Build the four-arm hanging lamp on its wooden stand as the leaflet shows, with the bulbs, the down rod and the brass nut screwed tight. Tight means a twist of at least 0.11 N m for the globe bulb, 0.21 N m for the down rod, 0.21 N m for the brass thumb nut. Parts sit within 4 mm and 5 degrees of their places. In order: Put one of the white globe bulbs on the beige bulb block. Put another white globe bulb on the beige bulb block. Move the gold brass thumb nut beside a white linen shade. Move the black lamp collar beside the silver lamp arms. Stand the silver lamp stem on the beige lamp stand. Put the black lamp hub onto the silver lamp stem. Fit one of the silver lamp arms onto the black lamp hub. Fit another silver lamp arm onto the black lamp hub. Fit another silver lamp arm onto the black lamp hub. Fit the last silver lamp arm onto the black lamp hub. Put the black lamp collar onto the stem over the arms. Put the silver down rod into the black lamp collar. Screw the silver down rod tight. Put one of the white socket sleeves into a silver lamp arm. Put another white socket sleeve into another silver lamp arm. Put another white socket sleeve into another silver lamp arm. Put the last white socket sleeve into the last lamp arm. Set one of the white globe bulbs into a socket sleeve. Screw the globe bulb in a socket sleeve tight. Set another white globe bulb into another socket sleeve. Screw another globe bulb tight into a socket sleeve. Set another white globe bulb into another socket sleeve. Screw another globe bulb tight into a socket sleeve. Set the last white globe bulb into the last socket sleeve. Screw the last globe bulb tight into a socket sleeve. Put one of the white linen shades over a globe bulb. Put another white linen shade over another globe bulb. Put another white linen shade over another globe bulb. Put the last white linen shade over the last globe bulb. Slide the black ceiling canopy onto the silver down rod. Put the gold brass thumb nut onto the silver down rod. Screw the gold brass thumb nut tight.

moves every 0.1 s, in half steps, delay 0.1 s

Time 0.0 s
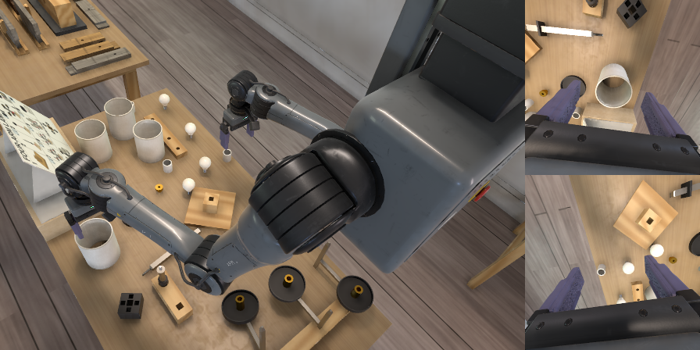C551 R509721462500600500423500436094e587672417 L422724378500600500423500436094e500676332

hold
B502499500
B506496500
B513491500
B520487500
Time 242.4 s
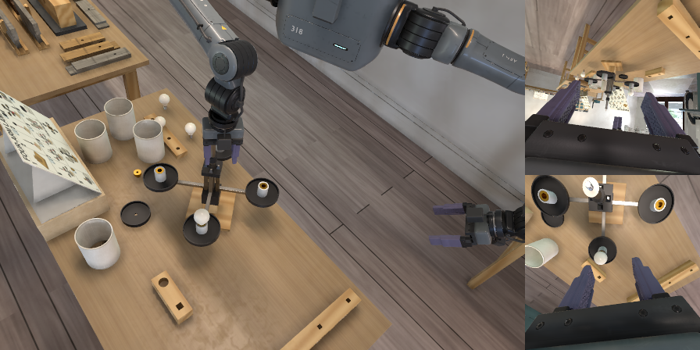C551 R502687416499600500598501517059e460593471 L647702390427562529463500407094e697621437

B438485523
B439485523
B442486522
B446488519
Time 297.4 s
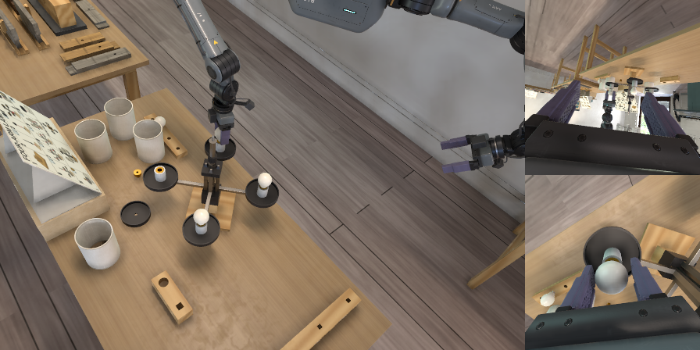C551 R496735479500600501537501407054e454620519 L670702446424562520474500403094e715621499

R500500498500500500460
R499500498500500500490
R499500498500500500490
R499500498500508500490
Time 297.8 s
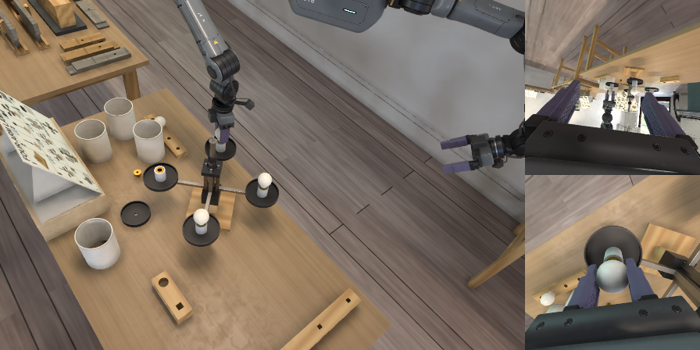C551 R496735479500600501537501407042e454620519 L670702446424562520474500403094e715621499

R500500498500550500500
R500502498500596502500
R500502498500614502500
R500500498500616502500
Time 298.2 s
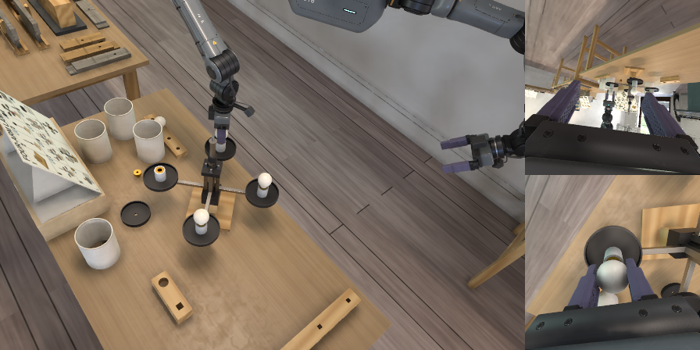C551 R496735479500600501479501402042e453624522 L670702446424562520474500403094e715621499

R500500500500618502500e496520509
R500502500500618502500
R500502500500618500500
R500502500500616500500
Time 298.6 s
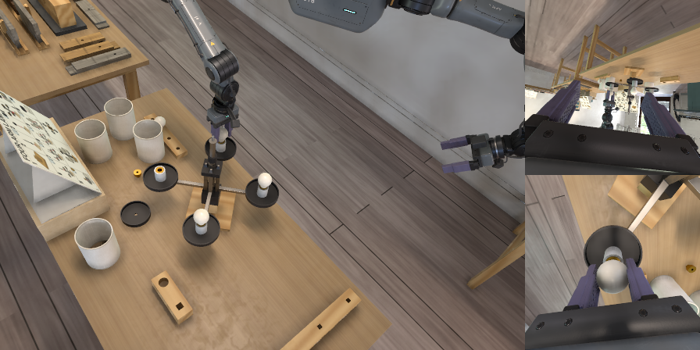C551 R496736479500600500410500456042e452629524 L670702446424562520474500403094e715621499

R500502500500616502500
R500502500500618502500e498518510
R500500502501618502500
R498500501501618502500
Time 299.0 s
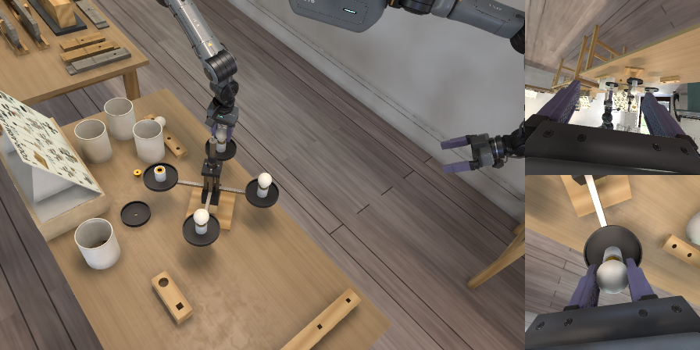C551 R496736479500600500409500543042e451634527 L670702446424562520474500403094e715621499

R500502502501618502500
R500500502500618502500e500516506
R500500500501616502500
R502500500502616500500
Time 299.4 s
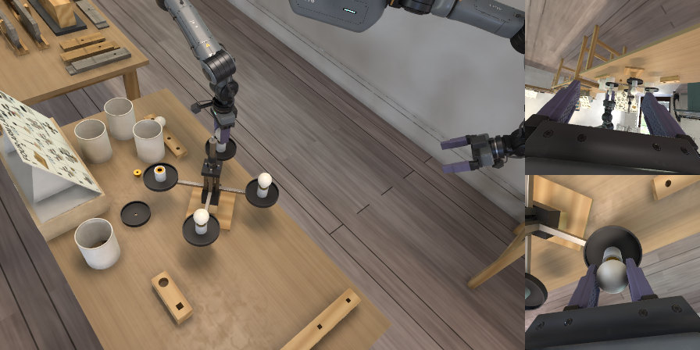C551 R496736479500600500477500597042e451638529 L670702446424562520474500403094e715621499

R500500502500618500500e501512504
R500502500502618500500e501496496
R500502500502616500500
R500502500502618500500e502506500
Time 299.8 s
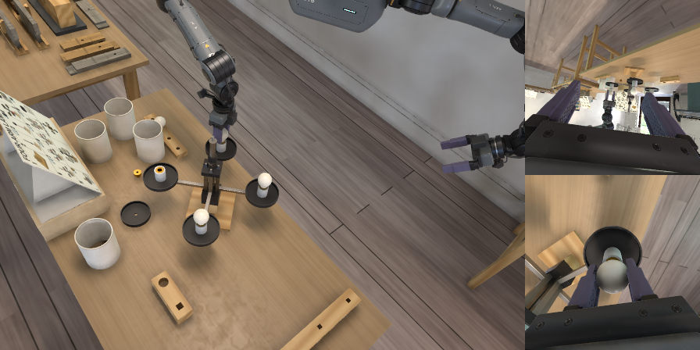C551 R496736479500600500561500579042e451640530 L670702446424562520474500403094e715621499

R500502500500618500500e501496496
R500502498500618500500
R500502498500618500500e502504499
R500502498500618502500e501496496
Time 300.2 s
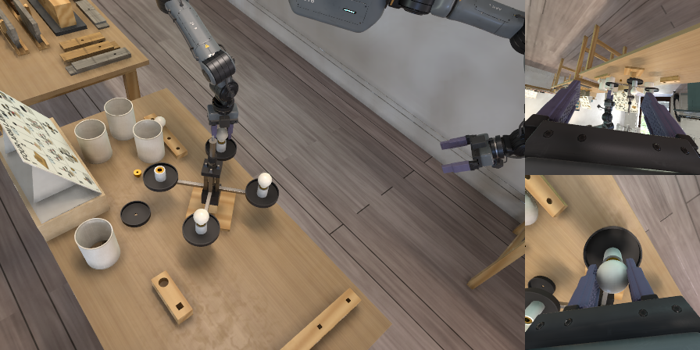C551 R496736479500600501600500501042e451640530 L670702446424562520474500403094e715621499

R500500498500618502500
R500500498500610502513
R499502498500568500500
R499502498500524500500
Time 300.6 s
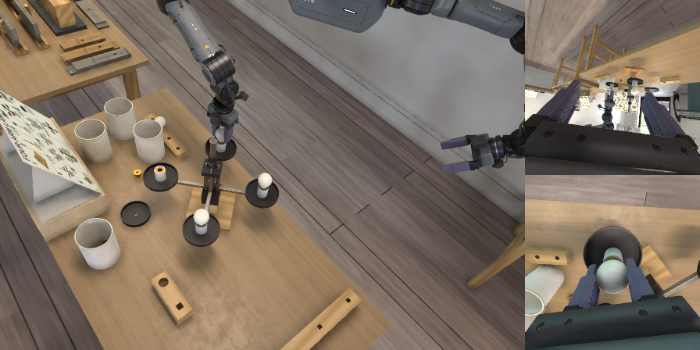C551 R496736479501600501575500434043e451642531 L670702446424562520474500403094e715621499

hold
hold
hold
hold
hold
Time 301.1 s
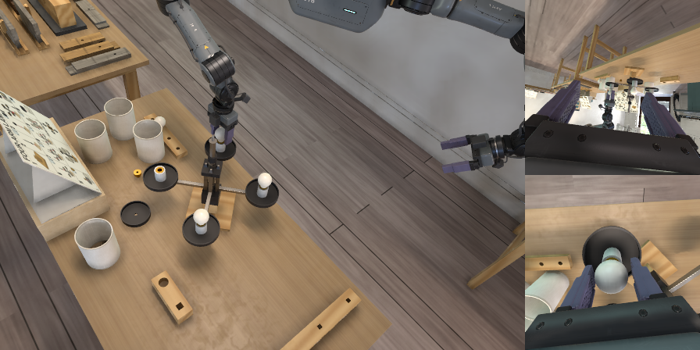C551 R496736479500600501574500432055e451642530 L670702446424562520474500403094e715621499

R500500500500456500500e500488494
R500500500500412500500
R500498500500398500500
R500500500500398498500
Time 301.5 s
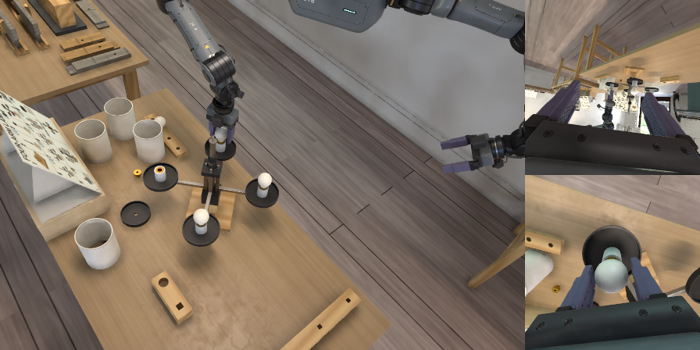C551 R495736479500600501598501478055e451639529 L670702446424562520474500403094e715621499

R500500500500396498500e500480492
R500500500500396500500
R500498498500398500500
R502500500500398498500e500482492
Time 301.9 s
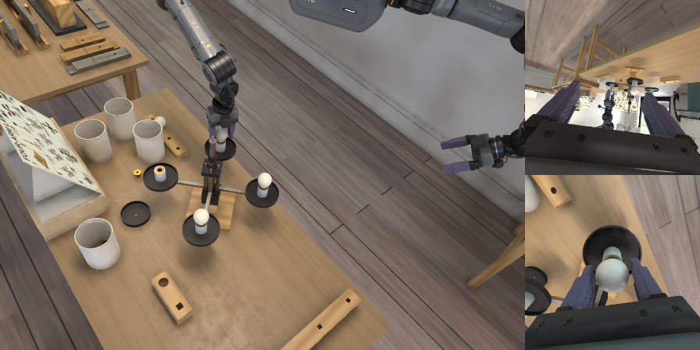C551 R496736479500600501584500554055e451636527 L670702446424562520474500403094e715621499

R500500500500396498500
R498500500500396500500
R500500502500398500500e502480490
R502500500500398498500
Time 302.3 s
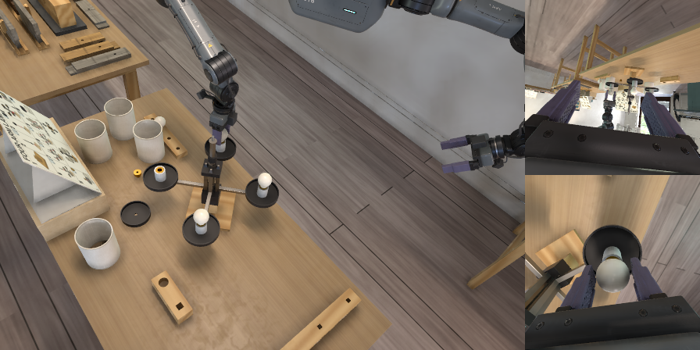C551 R496736479500600501521499598055e451632525 L670702446424562520474500403094e715621499

R500500500500396498500
R498500500498398500500e505480489
R500500500498398500500
R500500500500404498497
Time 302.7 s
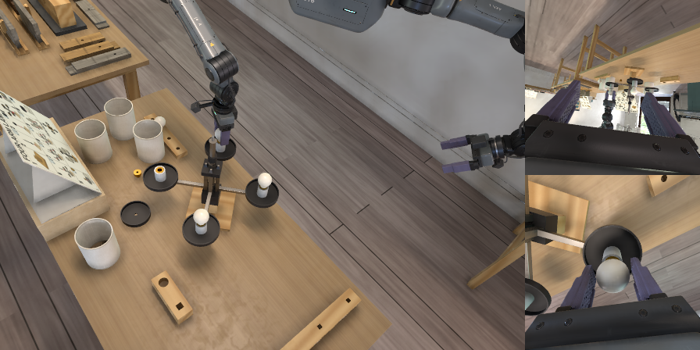C551 R496736479500600500445500584055e452627523 L670702446424562520474500403094e715621499

R500500500500440500500
R500500500500480500500
R500498500500498500497
hold
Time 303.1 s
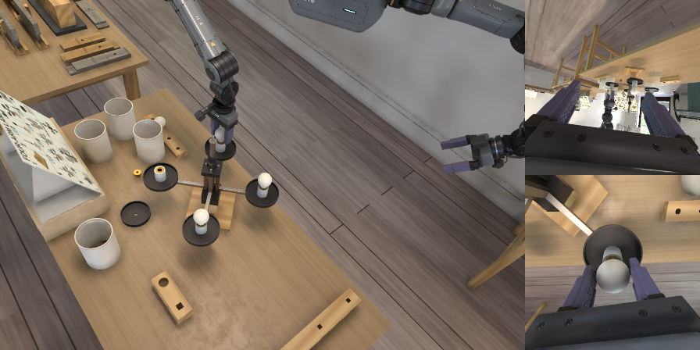C551 R496736479500600501425500566049e452626522 L670702446424562520474500403094e715621499

R500500500500500500497
hold
R500500500500500500497
hold
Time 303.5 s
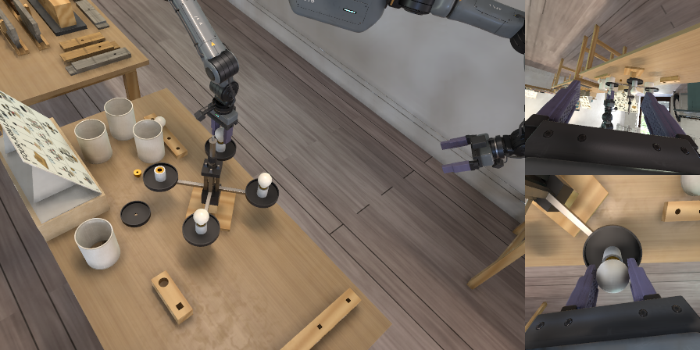C551 R496736479500600501425500566043e452626523 L670702446424562520474500403094e715621499

R500500500500500500497
hold
R500500500500500500497
R500500500500508500500
R500500500500542500500
R500500500500580500500e496510507
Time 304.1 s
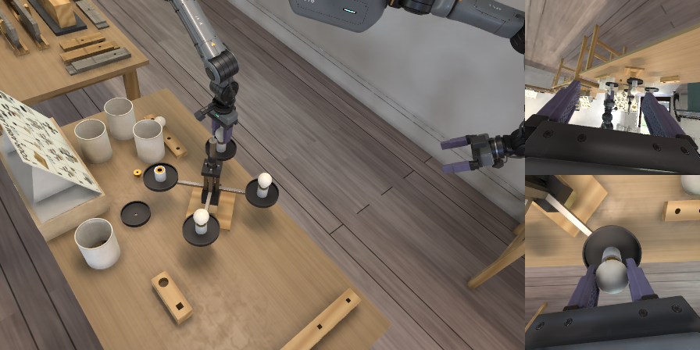C551 R496736479500600501430500571043e452627523 L670702446424562520474500403094e715621499

R500500500500598500500
R500500500500600502500
R500500500500598502500
R500500498500598500500
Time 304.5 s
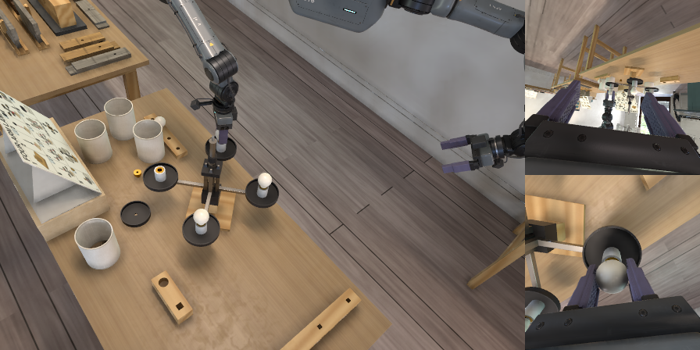C551 R496736479500600500495500600043e451631525 L670702446424562520474500403094e715621499

R500500500500600500500e499512506
R498500500502600500500
R498500500502600500500
R499502498500600502500
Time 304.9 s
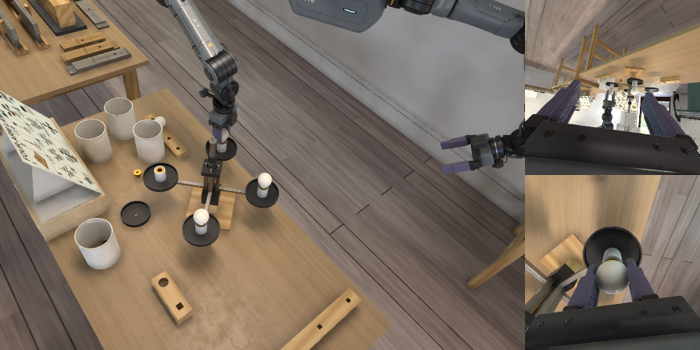C551 R496736479500600501564499576043e451635527 L670702446424562520474500403094e715621499

R499502498500600502500
R499500496500600502500e500516506
R497500497500598502500
R498500500500594502500
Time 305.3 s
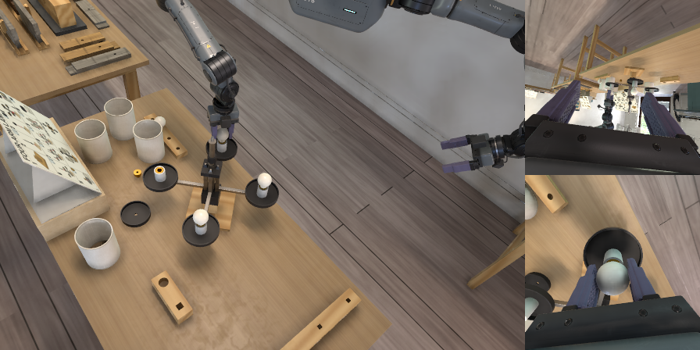C551 R496736479500600501599500512044e451639529 L670702446424562520474500403094e715621499

R498500500500588500500e498510508
R498500500500582500507
R498500500500572502507
R498500500500560502515
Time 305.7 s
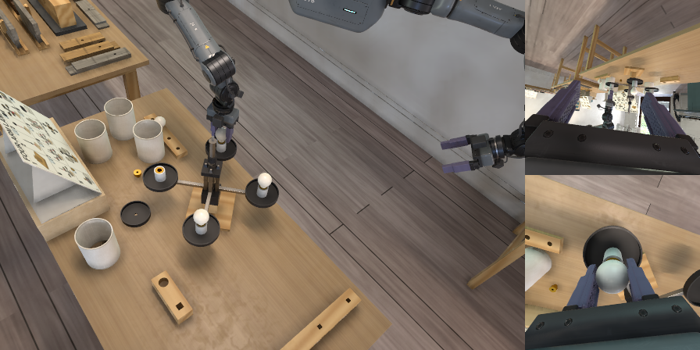C551 R496736479500600501587500451044e451641530 L670702446424562520474500403094e715621499

R498500500500536500500
R498500500500514500500
hold
hold
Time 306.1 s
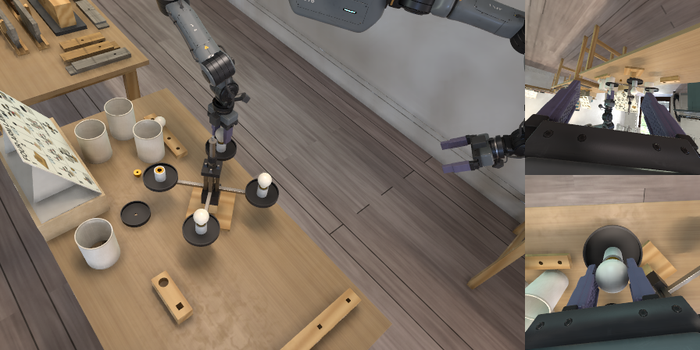C551 R496736479500600500574500433048e451642530 L670702446424562520474500403094e715621499

hold
hold
hold
R500470500500480500500e493472496
